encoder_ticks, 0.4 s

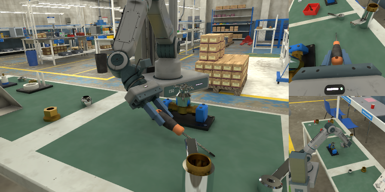R joints 53 42 -4 100 77 52 49, 522 -386 66, 74 22 -63, 29 -96 0, 32. Torso joints 535. Base. Camera 964 -731 325, -80 51 -32, 54 84 -4
2650,2530,2004,3188,2922,2639,2604,32,535,0,0,2048

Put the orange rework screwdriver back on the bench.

2665,2583,2012,3186,2943,2629,2544,26,535,0,0,2048
